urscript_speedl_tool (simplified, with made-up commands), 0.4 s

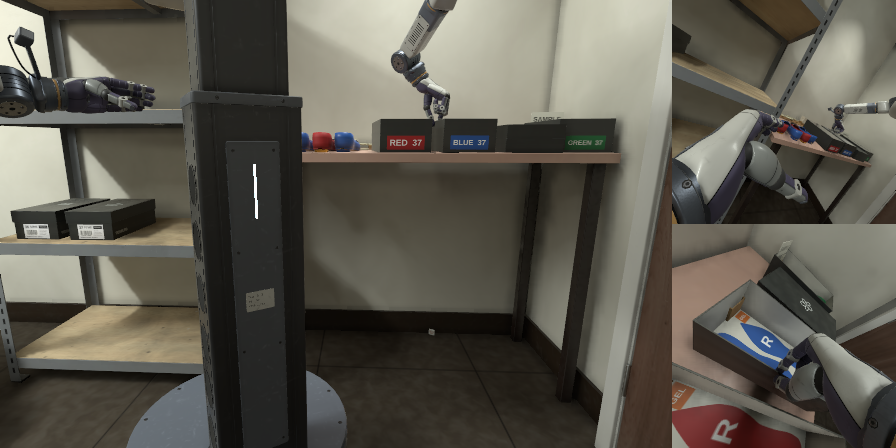R 325 -58 1292, 0 100 0, 100 0 -7, 0, tips 17 41 123, 21 52 125, 6 44 67, -10 40 60, -21 40 54. L -425 -90 868, 95 24 19, 10 34 -94, 96, tips 15 12 123, 21 -106 124, 4 -106 125, -13 -107 122, -28 -104 102. Base. Camera 854, 0 21 98, 100 0 0

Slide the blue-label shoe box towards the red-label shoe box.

right: speedl(in_tool([0.002, -0.016, 0.000, 0.00, 0.00, -0.02]), a=5)
right: rq_move(255)
right: set_thumb([0.000, 0.000, 0.000])
right: set_index([0.000, 0.000, 0.000])
right: set_middle([0.000, 0.000, -0.005])
right: set_ring([0.000, 0.002, -0.006])
right: set_little([0.000, 0.003, -0.005])
left: speedl(in_tool([0.000, 0.000, 0.000, 0.00, 0.00, 0.00]), a=5)
left: rq_move(0)
left: set_thumb([0.000, 0.000, 0.000])
left: set_index([0.000, 0.000, 0.000])
left: set_middle([0.000, 0.000, 0.000])
left: set_ring([0.000, 0.000, 0.000])
left: set_little([0.000, 0.000, 0.000])
set_base([0.000, 0.000, 0.000])
